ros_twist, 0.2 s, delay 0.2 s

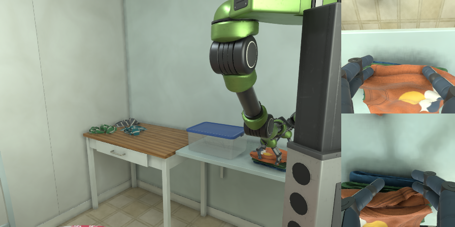R 572 -488 832, -9 15 -98, -76 -65 -3, 46, tips 0 -32 146, 12 31 146, -12 31 147. L 469 -291 847, 9 -15 -98, 90 43 2, 83, tips 0 51 145, 12 -49 147, -12 -50 147. Base. Camera -607 680 1400, 92 -33 -20, -34 -94 -2

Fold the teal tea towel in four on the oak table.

right_twist: {linear: {x: 0.001, y: -0.005, z: 0.087}, angular: {x: 0.00, y: 0.00, z: 0.00}}
right_gripper: {position: 0.046}
right_thumb: {thumb_x: 0.000, thumb_y: 0.000, thumb_z: 0.000}
right_index: {index_x: 0.000, index_y: 0.000, index_z: 0.000}
right_middle: {middle_x: 0.000, middle_y: 0.000, middle_z: 0.000}
left_twist: {linear: {x: -0.001, y: -0.001, z: 0.071}, angular: {x: 0.00, y: 0.00, z: 0.00}}
left_gripper: {position: 0.023}
left_thumb: {thumb_x: 0.000, thumb_y: -0.115, thumb_z: -0.039}
left_index: {index_x: 0.000, index_y: 0.100, index_z: -0.020}
left_middle: {middle_x: 0.000, middle_y: 0.102, middle_z: -0.020}
cmd_vel: {linear: {x: 0.000, y: 0.000}, angular: {z: 0.00}}
